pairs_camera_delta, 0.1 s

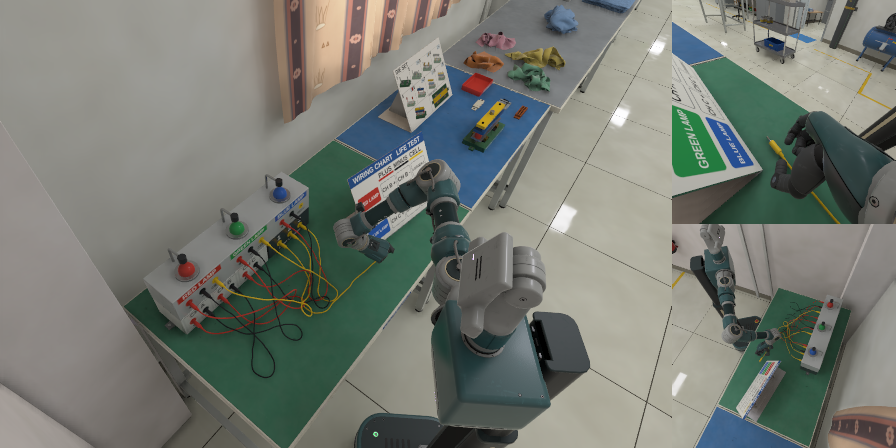R 144 90 1512, 4 25 97, 96 25 -11, 13, tips 17 27 106, 17 67 107, 6 43 74, -10 40 66, -22 39 59. Base. Camera 1249, 5 -65 -76

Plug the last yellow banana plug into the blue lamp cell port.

position x=+9 y=+6 z=+13 rotation rx=-0.7 ry=+3.3 rz=+1.1 grip=+1 thumb thumb_x=+0 thumb_y=+0 thumb_z=+0 index index_x=+0 index_y=+0 index_z=+0 middle middle_x=+0 middle_y=+1 middle_z=-1 ring ring_x=+0 ring_y=+0 ring_z=-1 little little_x=+0 little_y=+0 little_z=+0 | base forward=+0 left=+0 turn_left=+0.0
